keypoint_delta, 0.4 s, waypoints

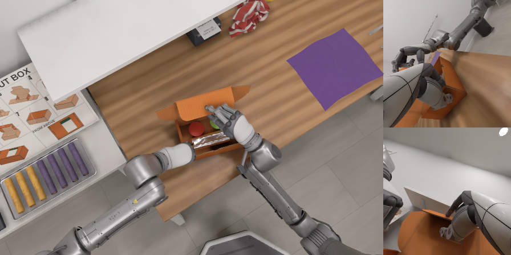R 26 965 377, -78 20 60, -13 -98 16, 16, tips 15 29 134, 16 76 134, 7 46 74, -11 45 66. L -56 1082 277, 3 92 39, -95 14 -26, 0, tips 17 -43 133, 18 -62 136, 7 -48 68, -12 -47 60. Base. Camera 1136, -3 95 32, 100 3 0

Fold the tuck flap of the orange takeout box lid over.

R499504503500497499501506498t500501500i498495500m500502506r500498506 L501500501498501499498501500t510480492i503522491m500500500r500500500 B500500500
